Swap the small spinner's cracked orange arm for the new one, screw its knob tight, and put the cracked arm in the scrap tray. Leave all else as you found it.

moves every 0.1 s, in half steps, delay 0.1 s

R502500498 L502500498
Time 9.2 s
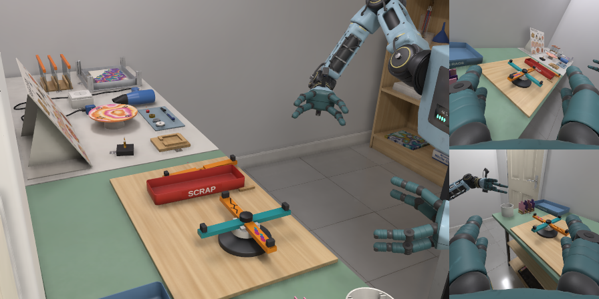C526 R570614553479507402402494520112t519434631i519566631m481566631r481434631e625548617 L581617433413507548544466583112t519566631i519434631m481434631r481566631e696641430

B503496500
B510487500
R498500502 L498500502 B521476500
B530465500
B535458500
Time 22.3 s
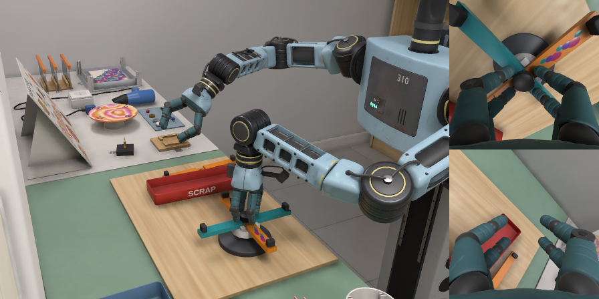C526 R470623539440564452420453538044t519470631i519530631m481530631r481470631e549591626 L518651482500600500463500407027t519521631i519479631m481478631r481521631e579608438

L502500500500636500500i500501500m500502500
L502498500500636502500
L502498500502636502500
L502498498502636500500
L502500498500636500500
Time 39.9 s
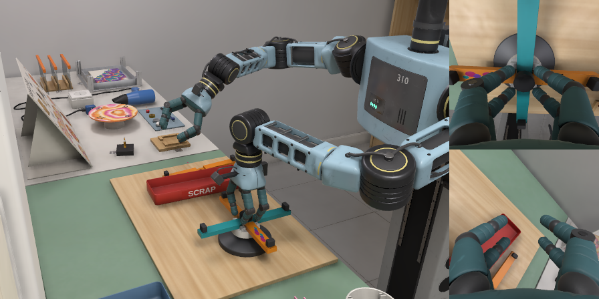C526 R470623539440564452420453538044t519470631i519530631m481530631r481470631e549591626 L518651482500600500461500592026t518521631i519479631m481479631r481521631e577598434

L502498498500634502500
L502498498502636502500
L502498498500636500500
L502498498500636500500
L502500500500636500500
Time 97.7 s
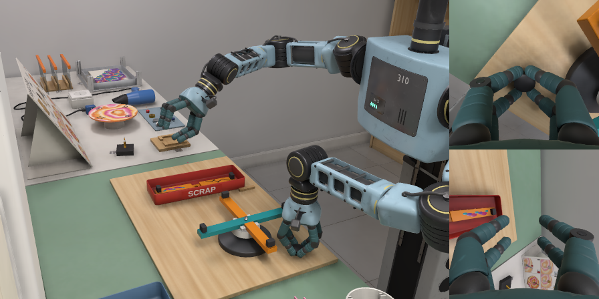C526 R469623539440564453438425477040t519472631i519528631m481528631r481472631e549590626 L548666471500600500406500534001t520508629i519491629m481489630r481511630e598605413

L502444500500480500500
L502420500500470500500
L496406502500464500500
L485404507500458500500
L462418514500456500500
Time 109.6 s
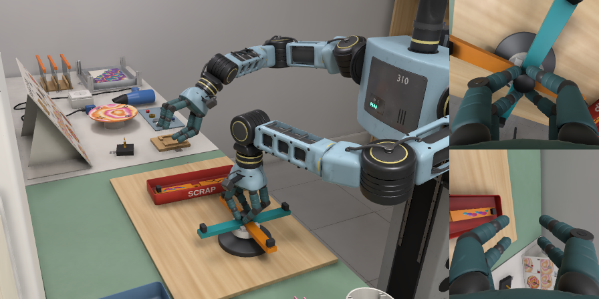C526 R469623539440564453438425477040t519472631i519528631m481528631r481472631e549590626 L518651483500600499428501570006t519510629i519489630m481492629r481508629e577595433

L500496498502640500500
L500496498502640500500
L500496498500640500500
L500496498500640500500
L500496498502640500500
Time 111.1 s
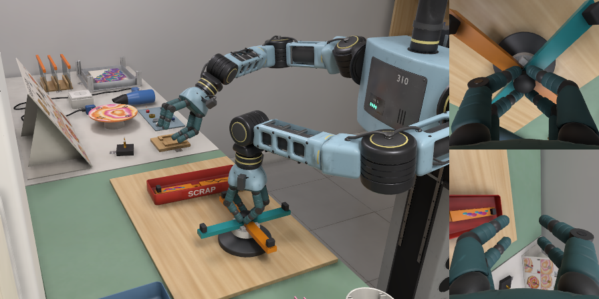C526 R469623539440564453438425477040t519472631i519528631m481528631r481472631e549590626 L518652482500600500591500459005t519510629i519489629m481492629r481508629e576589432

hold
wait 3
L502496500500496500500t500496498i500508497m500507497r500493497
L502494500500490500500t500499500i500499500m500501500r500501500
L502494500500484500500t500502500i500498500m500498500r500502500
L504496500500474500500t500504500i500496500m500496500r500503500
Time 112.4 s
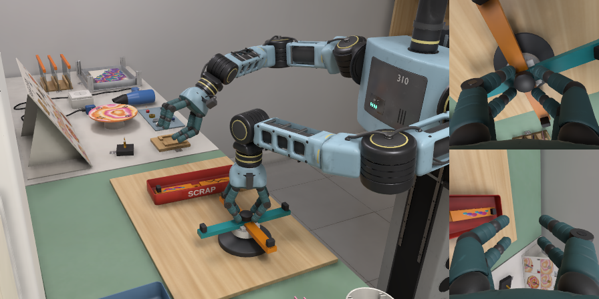C526 R469623539440564453438425477040t519472631i519528631m481528631r481472631e549590626 L518651483500600500599500514025t519521630i519480631m481480630r481520631e576590433

L502500498500364500500e502516502
Re498494500 L504498498500364502500r500498500
L504498498500362502500
L504498498500362500500
L502500498500362500500
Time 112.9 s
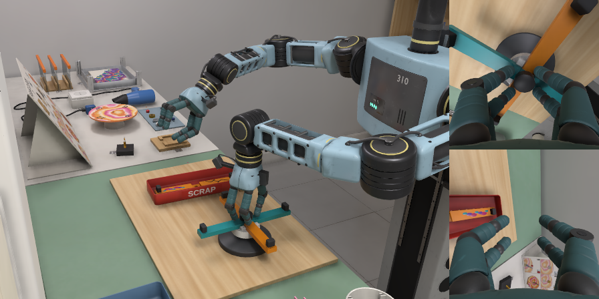C526 R469623539440564453438425477040t519472631i519528631m481528631r481472631e549590626 L518651482500600500544500590026t518521631i519479631m481479631r481521631e576592433

L502500498500364500500
L502500500498364500500
L502498500500364500500
L502498500500362500500
L504498498500362500500
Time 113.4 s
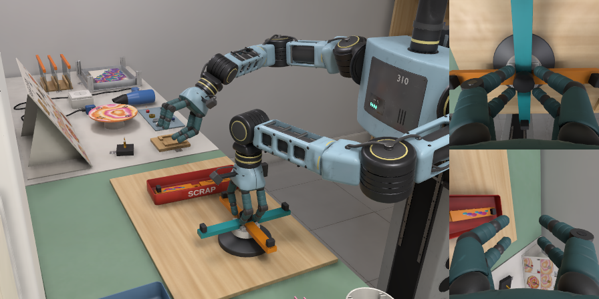C526 R469623539440564453438425477040t519472631i519528631m481528631r481472631e549589626 L518651483500600500450500586026t518521631i519479631m481479631r481521631e576594433

L502498498498362500500
L502500498498362500500
L502500498498364500500
L504500498500364500500e501518506
L502498498500364502500
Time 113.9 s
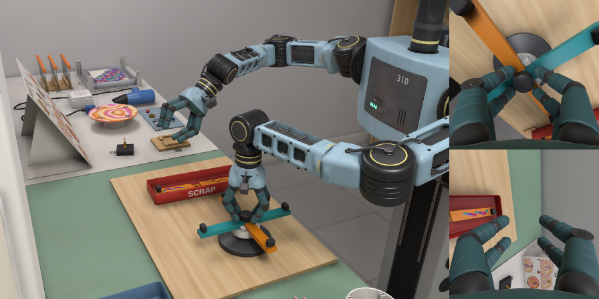C526 R469623539440564453438425477040t519472631i519528631m481528631r481472631e549589626 L518651482500600500400500506026t518521631i519479631m481479631r481521631e577596433

L504498500500362502500
L502498500500362500500
L504500500500362500500
L502500498500362500500
L502500498500364500500
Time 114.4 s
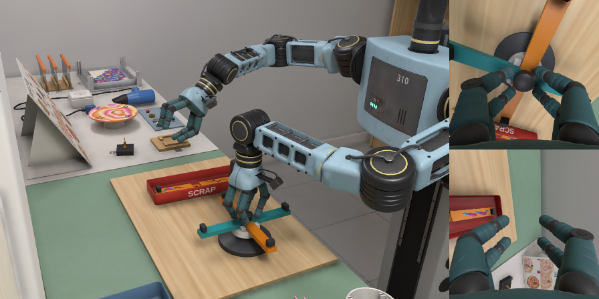C526 R469623539440564453438425477040t519472631i519528631m481528631r481472631e549589626 L518651482500600500440500420026t518521631i519479631m481479631r481521631e577600434

L502498498500364500500
L502500498500364500500
L502498500500370500500
L504500500500406500500
L504498500500448500500
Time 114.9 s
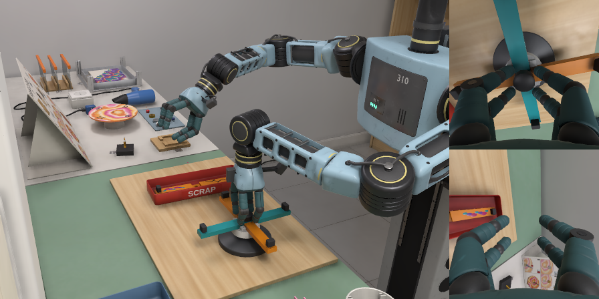C526 R469623539440564453438425477040t519472631i519528631m481528631r481472631e549589626 L518651482500600500531500405026t518521631i519479631m481479631r481521631e578603435

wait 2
L502500498
hold
Lt500496500i500505500m500504500r500495500
L502500498
Lt500496500m500504500
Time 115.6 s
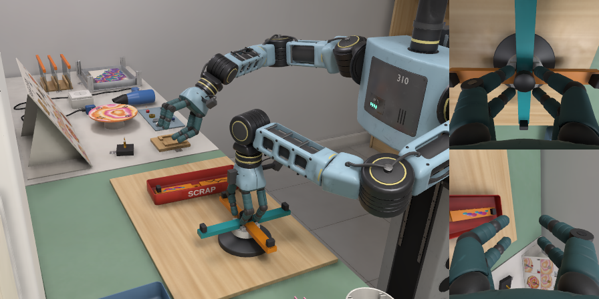C526 R469623539440564453438425477040t519472631i519528631m481528631r481472631e549589626 L518651482500600500544500410024t518520631i519480631m481480631r481520631e578604436

Lt500496500i500505500m500504500r500495500
Lt500496500i500505500m500504500r500495500
Lt500496500i500504500m500504500r500496500
Lt500497499i500505498m500505498r500495498
Lt500494497i500510495m500509496r500491496
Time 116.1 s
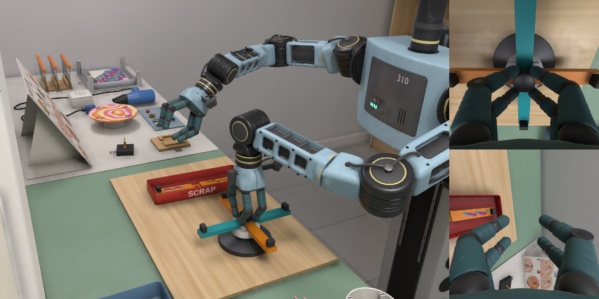C526 R469623539440564453438425477040t519472631i519528631m481528631r481472631e549589626 L518651482500600500544500410013t518515631i519486631m481486631r481513631e578604436

L502500498500524500500t500495498i500509496m500507497r500492497
L502498498500566500500t500495497i500510495m500507497r500492496
L502498498500606500500t500494498i500511496m500508497r500491496
L502498498500630500500
L502498498500638500500t500494498i500512495m500509496r500490496
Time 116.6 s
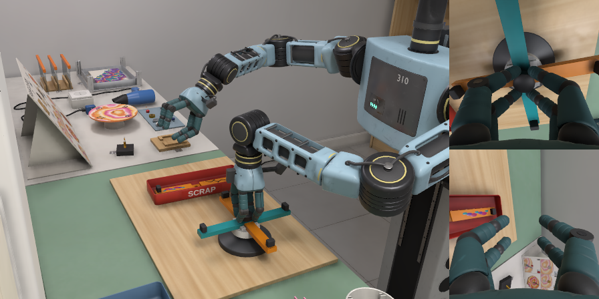C526 R469623539440564453438425477040t519472631i519528631m481528631r481472631e549589626 L518651482500600500517500401009t519513630i519488630m481490629r481510629e578603435

L502498498502640500500t500493497i500515493m500511495r500488494
L502498498502640500500t500492496i500517492m500513494r500486493
L502498498502640500500r500487494
L502496498500640500500
L502496496500640500500t499493497
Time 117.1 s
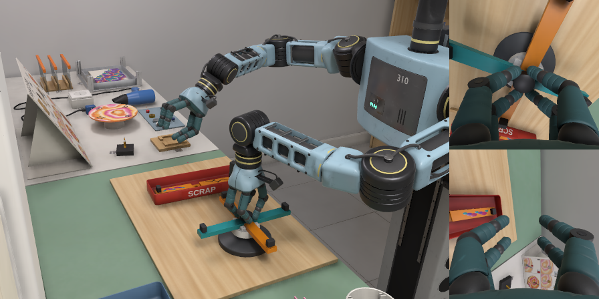C526 R469623539440564453438425477040t519472631i519528631m481528631r481472631e549589626 L518651483500600500426500432007t519511629i519488630m481491629r481509629e577599434

L502496496500640500500
L502496496500640502500
L502496496500640502500e498494500
L502496496500640500500
L502498496500640500500
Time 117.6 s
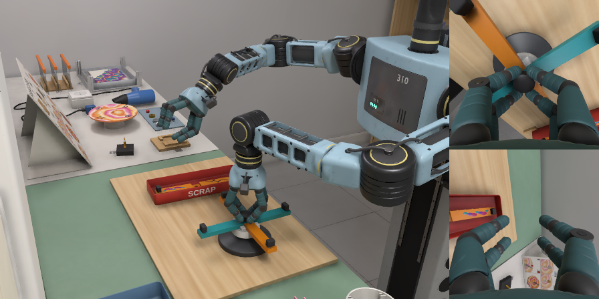C526 R469623539440564453438425477040t519472631i519528631m481528631r481472631e549589626 L518651483500600500403500526006t519511629i519489630m481491629r481509629e577596433

L500496496500640500500
L500496496502640500500
L500496496502640500500
L500498498502640500500
L500496498500640502500
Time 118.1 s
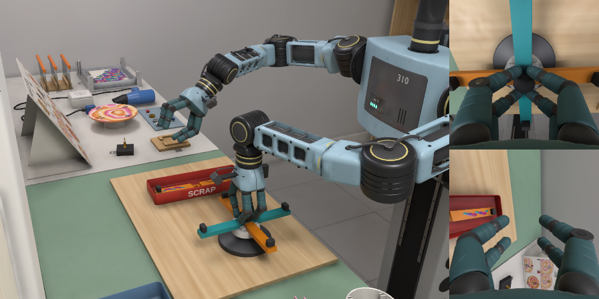C526 R469623539440564453438425477040t519472631i519528631m481528631r481472631e549589626 L518652482500600500470500595006t519511629i519489630m481491629r481509629e576594433

L500496498500640502500
L500496498500640500500
L500496498500640500500
L500496498502640500500
L502498498502640500500
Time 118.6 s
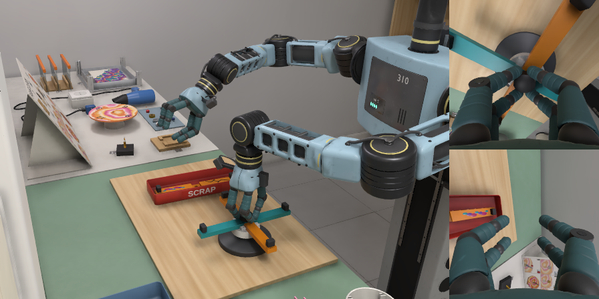C526 R469623539440564453438425477040t519472631i519528631m481528631r481472631e549589626 L518652482500600499564500577006t519511629i519490630m481491629r481510629e576592433

L502498498502640500500
L502496500500642500500
L502496498500642500500
L502496498500616500500
L502498498500574500500
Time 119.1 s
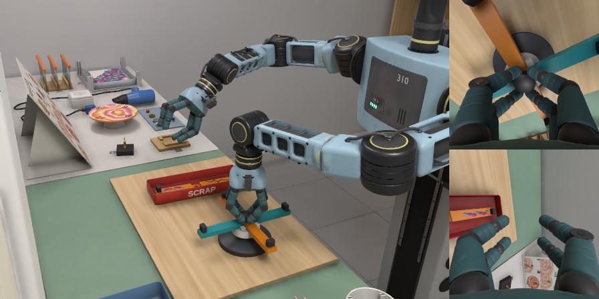C526 R469623539440564453438425477040t519472631i519528631m481528631r481472631e549589626 L518652482500600500599500487006t519511629i519490630m481492629r481509629e576590432

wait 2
Lt500496499i500509496m500506497r500492496
Lt500495498i500511495m500508496r500490495
Lt500494498
L502496498500496500500t499497499i500507497m500504498r500494497
L502496498500490500500t499504501i500498500m500495501r500504500
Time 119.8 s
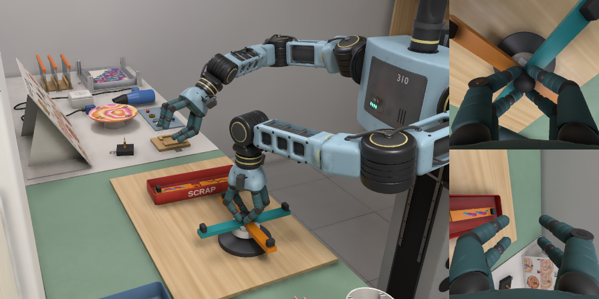C526 R469623539440564453438425477040t519472631i519528631m481528631r481472631e549589626 L518652482500600500590500456007t519512629i519489630m481491629r481510629e576589433

L502496498500484500500t499508501i500491501m500489502r500510501
L502496498500474500500t499508501i500490501m500488502r500511501
L502496498500442500500t500507501i500490501m500489502r500510502
L504498500500406502500t500503501i500495501m500495501r500505501
L504498500500378502500i500499500m500499500r500501500
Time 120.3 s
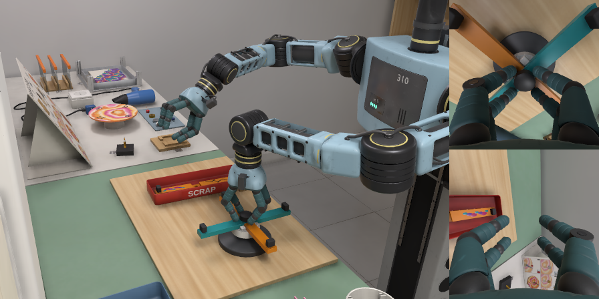C526 R469623539440564453438425477040t519472631i519528631m481528631r481472631e549589626 L517651482500600500596500471024t518520631i519480631m481480631r481520630e576589433

L504498498500366502500m500501500
L504498498500364500500t500499500r500499500
L502500498500362500500
L502500500500362500500
L502498500500362500500
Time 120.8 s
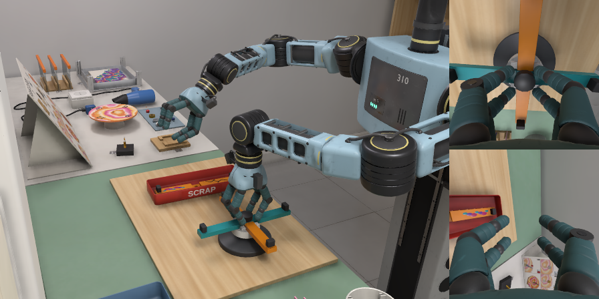C526 R469623539440564453438425477040t519472631i519528631m481528631r481472631e549589626 L518651482500600500581500558026t519521631i519479631m481479631r481521631e576591433

L504498498500364502500
L504500498500364502500
L502500498500362500500e504520502
L502498498500362500500
L502498500500362500500
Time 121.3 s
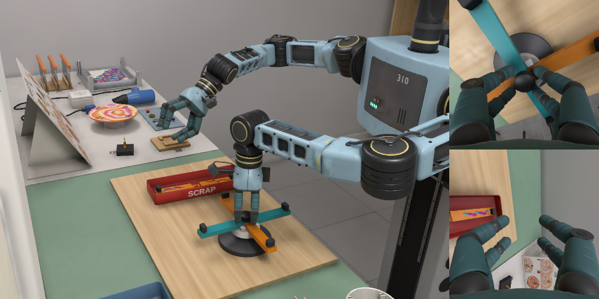C526 R469623539440564453438425477040t519472631i519528631m481528631r481472631e549589626 L518651482500600500497500600026t519521631i519479631m481479631r481520631e576593433

L502498500498362500500
L504500500500362500500
L502500498500362500500
L504500498500364500500
L502498498498364500500
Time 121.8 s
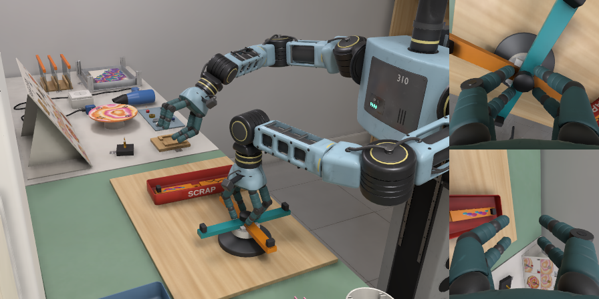C526 R469623539440564453438425477040t519472631i519528631m481528631r481472631e549589626 L518651482500600500415500552026t519521631i519479631m481480631r481520631e577596433

L502498498498364500500
L502500498500362500500
L504500500500362500500
L502498498500362500500
L502498498500362500500
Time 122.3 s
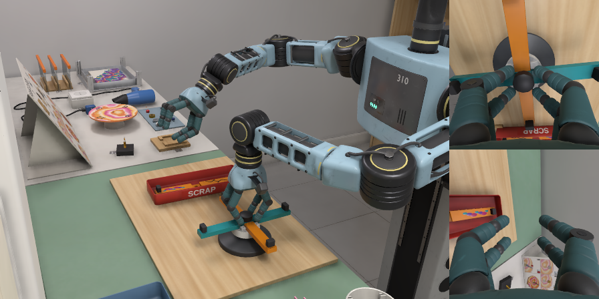C526 R469623539440564453438425477040t519472631i519528631m481528631r481472631e549589626 L518651482500600500409500458026t519521631i519479631m481480631r481520631e577598434

L502500498500362500500
L502500500500362500500
L504498500500364500500
L504498500498364500500
L502498498498370500500
